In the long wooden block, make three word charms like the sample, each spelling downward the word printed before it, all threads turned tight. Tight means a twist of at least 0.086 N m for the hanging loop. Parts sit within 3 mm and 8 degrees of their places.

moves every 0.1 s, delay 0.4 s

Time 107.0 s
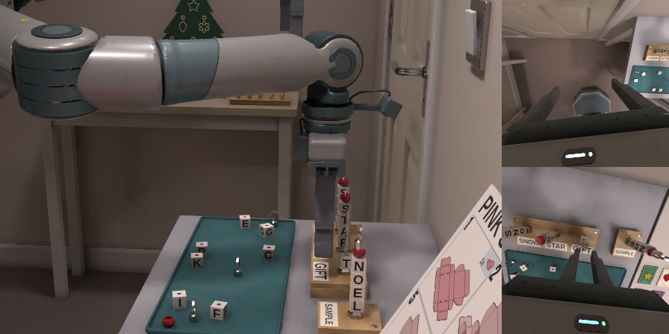C517 R523600480501600500490500400028e440533459 L520540612500600500508500400128e462484673

R451505469500509500500
R462503476500507500500
R477501486
R489500494
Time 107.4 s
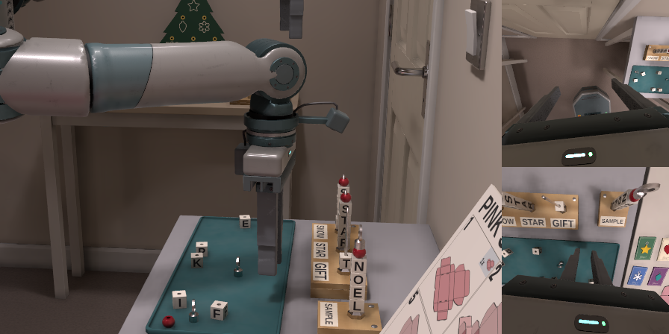C517 R504602469500600500478500402028e421531447 L521540612500600500508500400128e462484673

R497499499500501501500
hold
hold
hold
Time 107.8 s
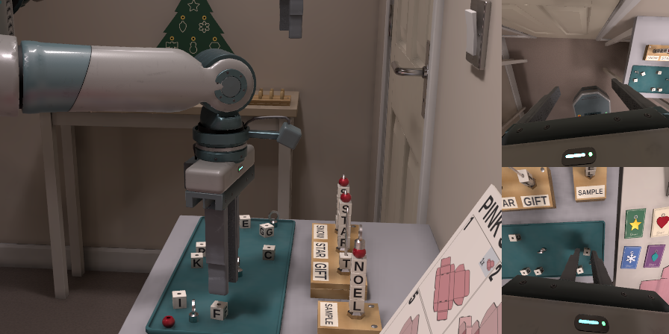C517 R491604460501600500470500405028e407528440 L520540612500600500508500400128e462484673

hold
R498506501
R498514501
R498520501
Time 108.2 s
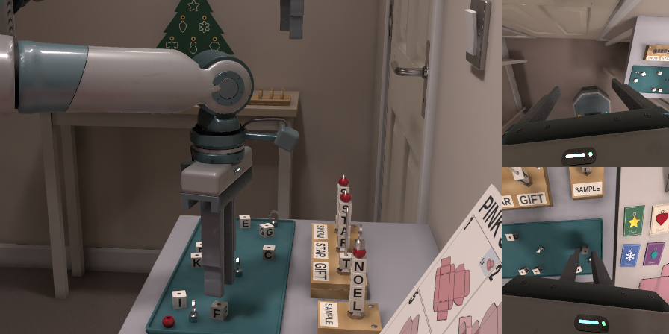C517 R490604459500600500469500405028e407528440 L521540612500600500508500400128e462484673

R499521500
R499517500
R499513501
hold
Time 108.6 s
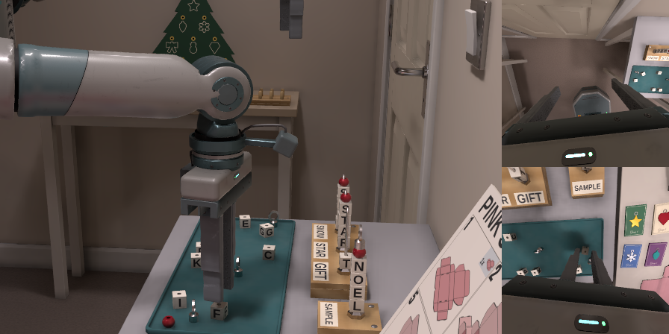C517 R490607459500600500469500405028e407529440 L520540612500600500508500400128e462484673

R499503501
hold
R499499501500500499472
hold
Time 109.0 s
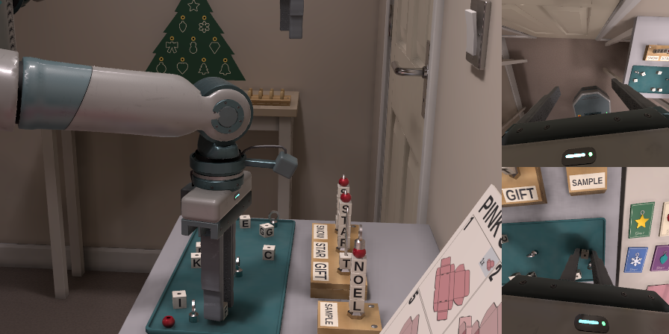C517 R490613459500600500469500405028e408530440 L520540612500600500508500400128e462484673

R499498501
R499498501500500500500
hold
hold
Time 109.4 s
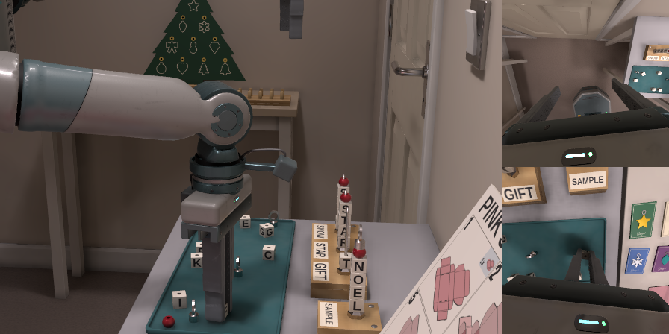C517 R490613459500600500469500405017e408531440 L520540612500600500508500400128e462484673

R502490502500499500500
R507481504
R518471511500497500500
R530465518500495500500
R539461523500493500500e542500519
R543460524500492500500e545497522
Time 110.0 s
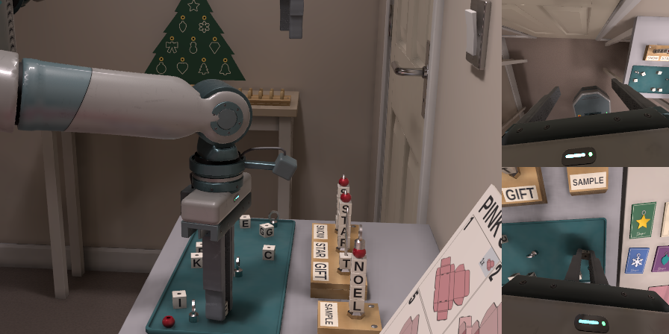C517 R490612459500600500469500405018e408531440 L520540612500600500508500400128e462484673

R543460524499492500500
R543459525499492500500
R544460525499492500500
R545463526500492499500
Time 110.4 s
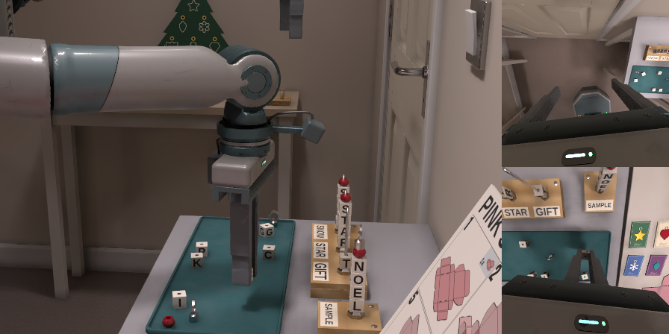C517 R500601465500600500475500403018e415530443 L520540612500600500508500400128e462484673

R547468527500492499500
R548474528500492499500
R542482525499493499500
R533489519499495500500
